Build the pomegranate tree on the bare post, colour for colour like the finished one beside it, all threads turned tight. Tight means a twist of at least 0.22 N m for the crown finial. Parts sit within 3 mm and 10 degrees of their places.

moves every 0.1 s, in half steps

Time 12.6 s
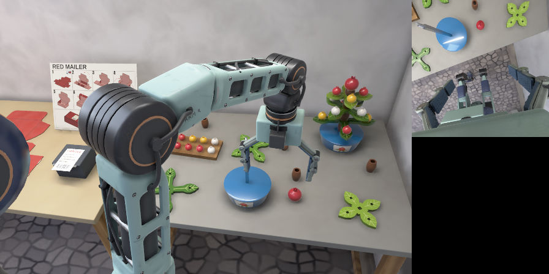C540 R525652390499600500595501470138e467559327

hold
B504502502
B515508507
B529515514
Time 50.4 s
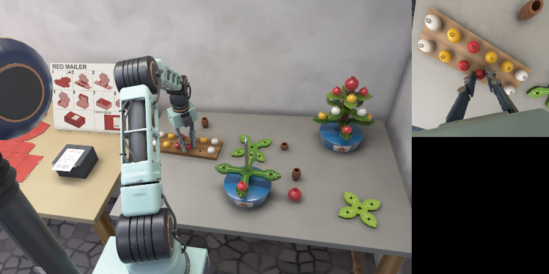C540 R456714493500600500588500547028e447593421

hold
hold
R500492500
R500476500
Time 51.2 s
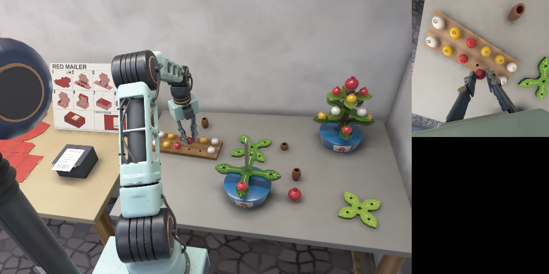C540 R461703490500600500588500547027e448588416

R571450454e523458459
R579454447
R580458446
R580462446
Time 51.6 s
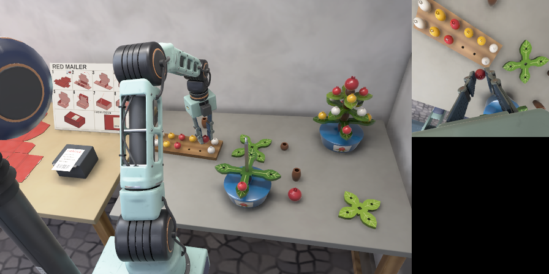C540 R478693479500600501588500547027e454579406

R580464446
R582464445
R582464445
R582464445
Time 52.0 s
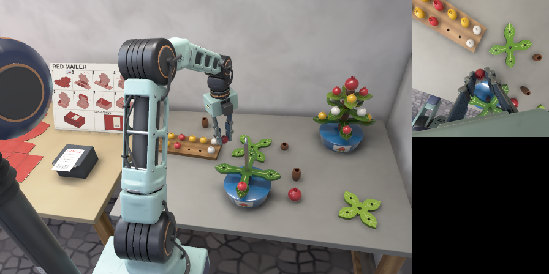C540 R495685467500600501588500547027e460573398

R580466446
R580470446
R574480451
R561494460
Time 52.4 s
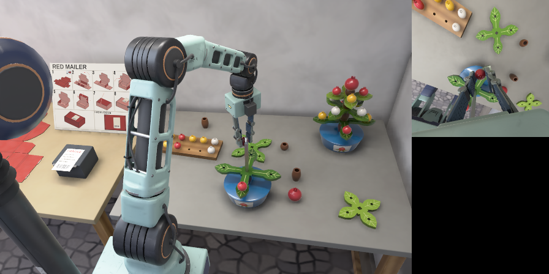C540 R512680456499600501588500547027e466570391

R540504473499500498500
R519510489
R506510498
hold
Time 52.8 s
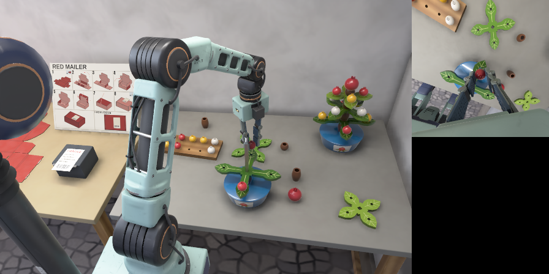C540 R516682453500600500588500547027e468570391

hold
hold
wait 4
R498518501
R498534501
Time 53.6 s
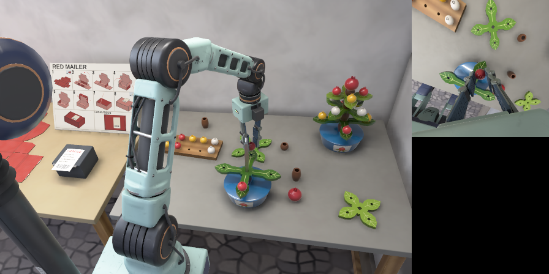C540 R515683454500600500588500547027e468571392

R498536501
R500528500
R500522500
R500518500
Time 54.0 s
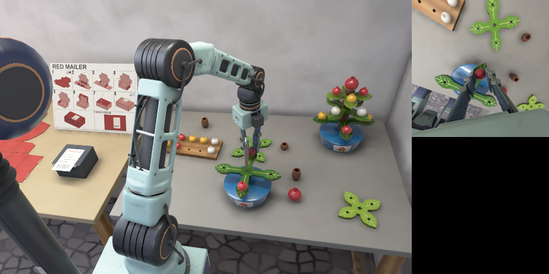C540 R515690454500600500588500547027e469573394

R500510500
hold
hold
R501502502500500500510
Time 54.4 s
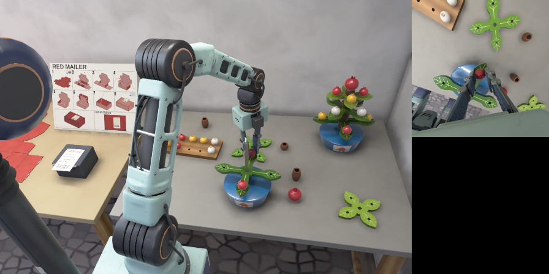C540 R515691454500600500588500547027e470573395

hold
hold
hold
R499496498
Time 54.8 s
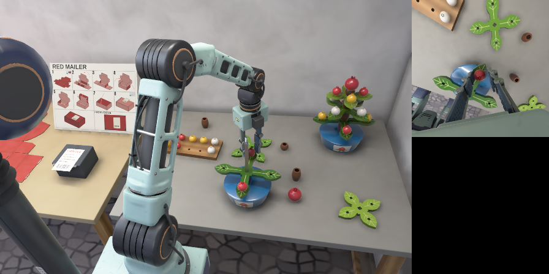C540 R515691454500600500588500547037e470573395

R499480498
R497464503
R493462517
R486472533500498500500
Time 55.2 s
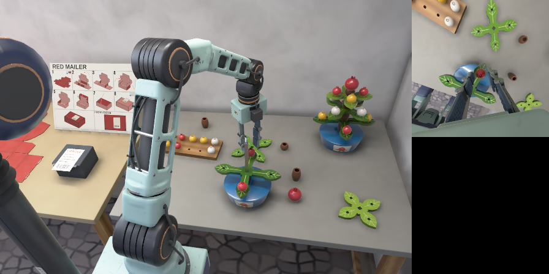C540 R514684456500600500588500547037e468572393

R474490562500496500500
R463506585500496500500e488530553
R453520599500494500500
R453524599500494500500
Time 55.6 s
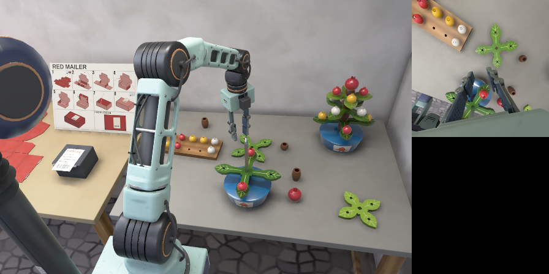C540 R506686474500600499586500551037e466577403

R452528597500494500500
R444530597503494500500
R431530589503494500500
R424528577503494500500
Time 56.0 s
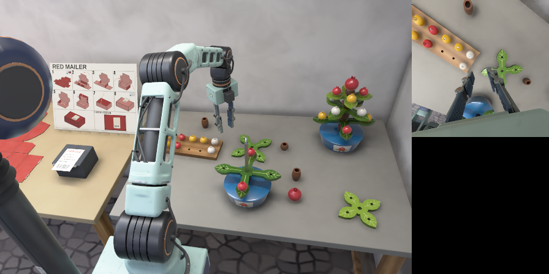C540 R493692494500600499584500554037e464589416

R411528556502494499500
R402530537502494499500
R418532521503494500500
R441538511501496502500
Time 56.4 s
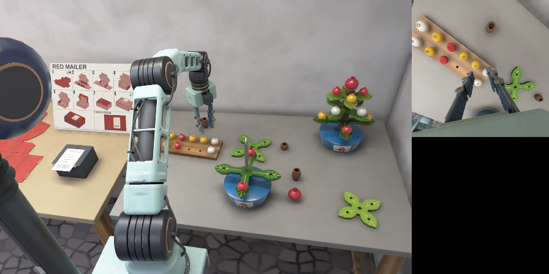C540 R475699501500600500582500558037e456595421

R467532505
R486522502
R498510501
hold
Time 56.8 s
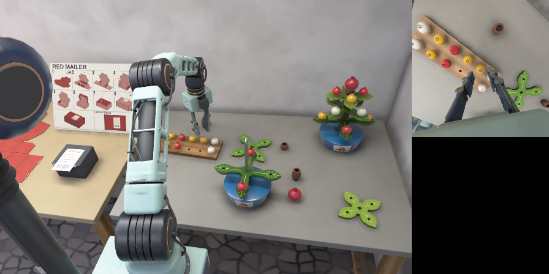C540 R472703502500600500581500558037e454596423

hold
hold
hold
R499516498
R499534498
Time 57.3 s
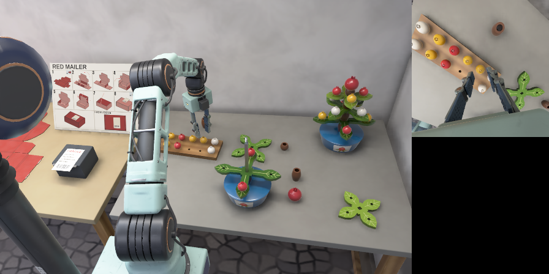C540 R472704502500600500581500558037e455597423

R500546500
R500544500
R500534500
R500520500
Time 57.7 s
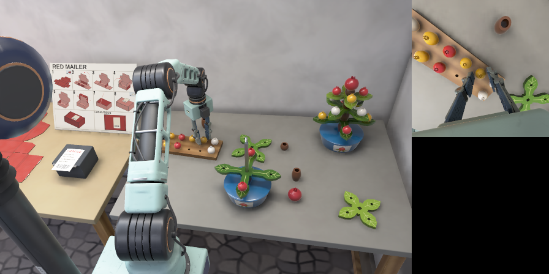C540 R471714501500600500581500558037e455601426

R500508500
R500504500
R500500500
R500500500500500500483
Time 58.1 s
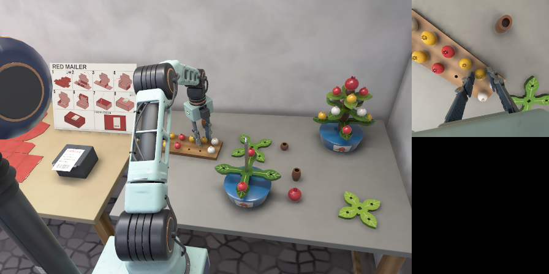C540 R472714501500600500581500558037e455601426

hold
hold
hold
R500496500
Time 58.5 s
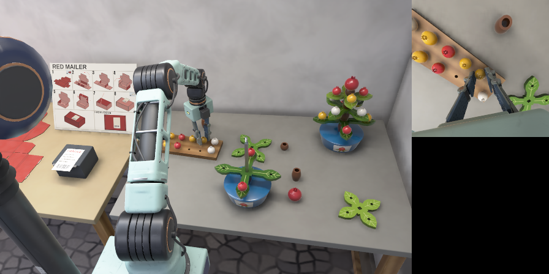C540 R471714501500600500581500558028e455601426

R500482500500500500492
R503464497
R512448492
R527438485e503466476
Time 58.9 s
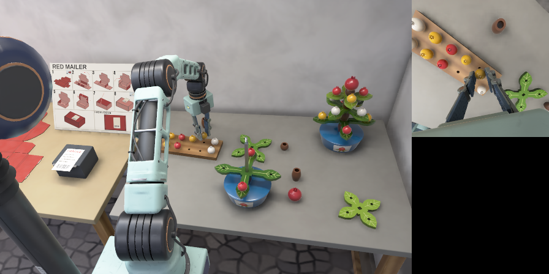C540 R472708501500600500581500558028e455597423

R552438468
R571444454
R586454447500498500500
R588460445500496500500
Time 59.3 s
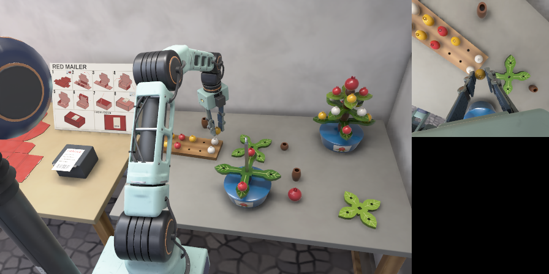C540 R489694491500600501581500559028e460588416

R589466444497496500500
R591468443497496500500
R591472443499494498500
R591470437499494498500
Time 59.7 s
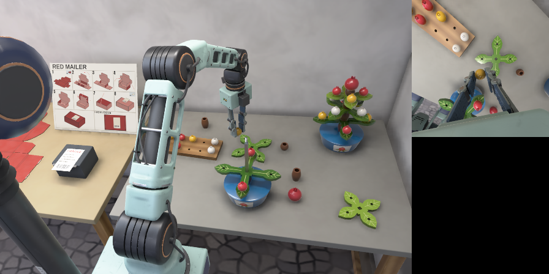C540 R508687478500600500578500562028e469582408

R587470432499494498500
R583472431500496500500
R569476427500496500500
R555478420499496498500
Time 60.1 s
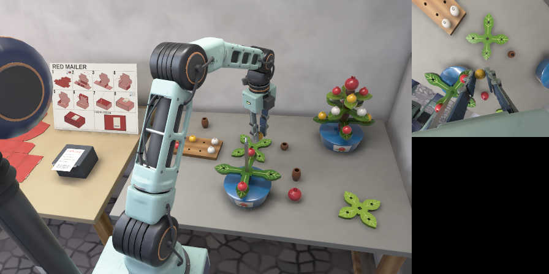C540 R525682463500600501576500565028e475577399

R536480408499496498500
R518484399497496500500
R509486394498494501500
R502490395
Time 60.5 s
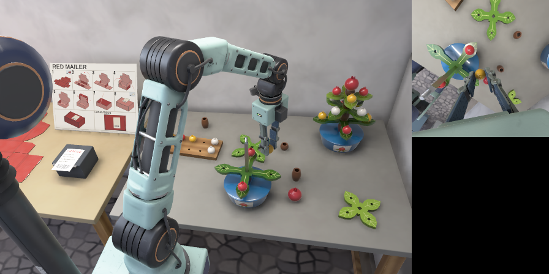C540 R529678441500600501574499568028e474569386

R499502413
R499516438497498500500
R500522466
R501518489e497502505
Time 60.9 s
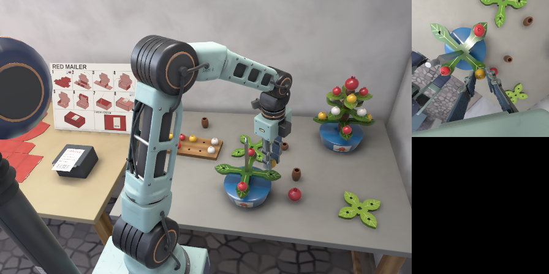C540 R529681429500600500573500568028e472566379

hold
R498504501
hold
hold
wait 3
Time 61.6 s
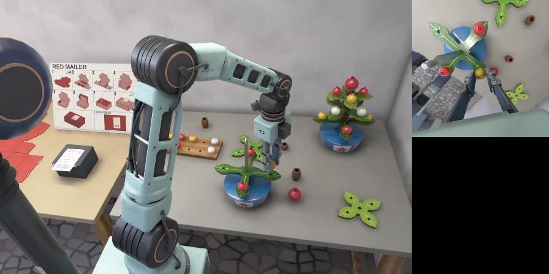C540 R529682429500600500573500568028e472566380

R501516502
R501530502
R500534500
R499526498
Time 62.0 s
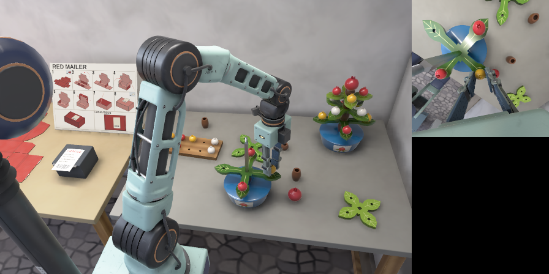C540 R529688430500600500573500568028e473567382

R500522500
R500518500
hold
hold
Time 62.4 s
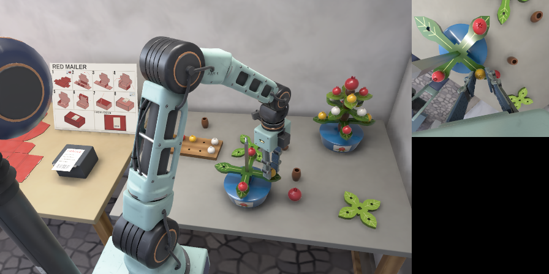C540 R529691429500600500573500568028e474568383

hold
R500500500500500500510
R500500500500500500509
hold
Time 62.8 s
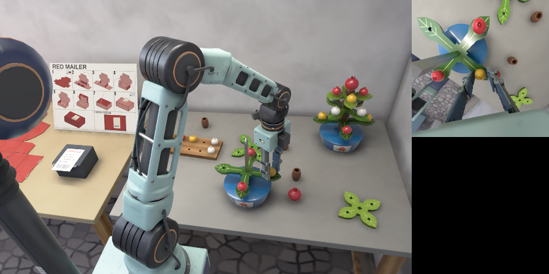C540 R529691429500600500573500568037e474568383

hold
R500490500
R500470500
R500444506
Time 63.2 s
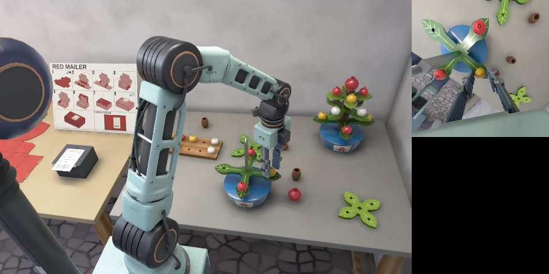C540 R529686430500600500573500568037e473567382

R499420514
R496412532
R493416556
R492434579
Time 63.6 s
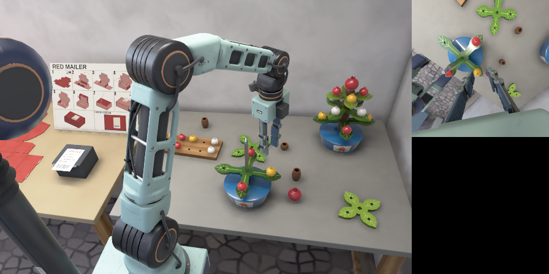C540 R528670437500600500573500568037e470565379

R491452593
R484470601
R476484603
R463502598
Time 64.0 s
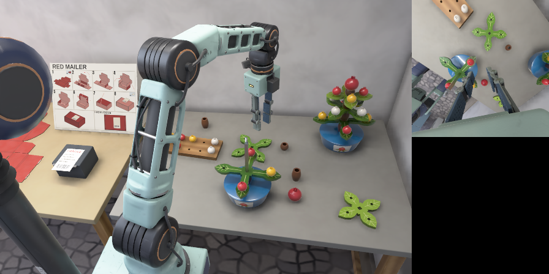C540 R525662457500600499573500568037e472571390

R450520589
R438536575
R430548563
R425554554503500500500
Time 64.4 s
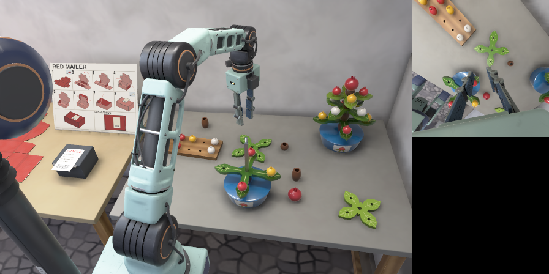C540 R510671475500600499573501568037e470576400

R421556550e469516532
R422552547
R419550550
R419546550
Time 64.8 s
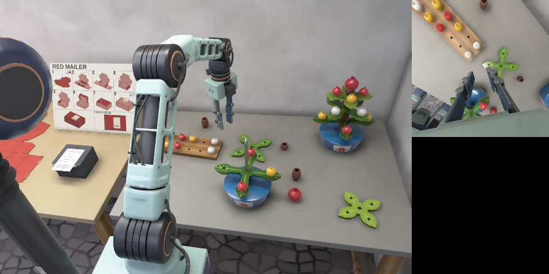C540 R493682486500600500573500568037e464581407

R417540551
R417538551
R417538551
R417540551
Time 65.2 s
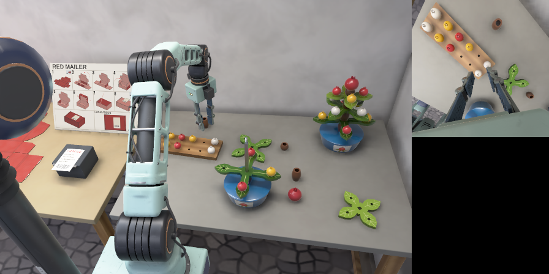C540 R474691497500600499573500568037e457587415

R419542550
R430546542
R450546530
R470536518
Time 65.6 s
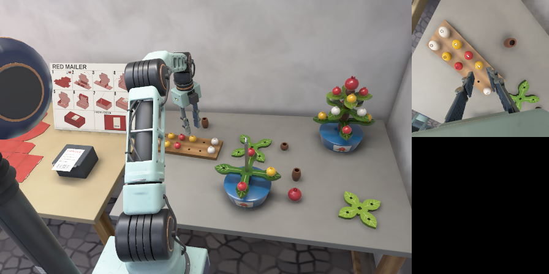C540 R461700505500600499573500568037e451596423

R487524509
R497514503
hold
hold
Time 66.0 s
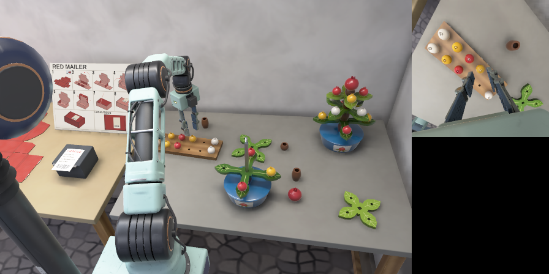C540 R460703505500600500573500568037e451599424

hold
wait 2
R502518499
R502534499
R502546499
